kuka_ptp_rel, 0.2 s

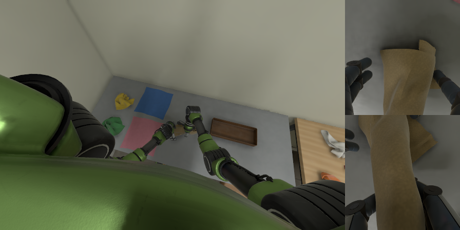R joints -30 14 60 18 -108 29, 403 -1 871, 3 0 -100, 100 3 3, 0, tips 0 -15 142, 12 -3 145, -12 -3 144. L joints -23 -17 85 -30 -31 -114, 375 96 833, 7 -26 -96, 96 30 -1, 100, tips 0 59 145, 12 -58 147, -12 -58 147. Torso joints 841. Base. Head 18 66. Camera 90 19 1824, 39 13 -91, 30 -95 0

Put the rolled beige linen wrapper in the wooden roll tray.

R: GRIP(0.4)
L: PTP_REL {A1 -0.07, A2 0.41, A3 -1.17, A4 -0.30, A5 0.87, A6 0.84}
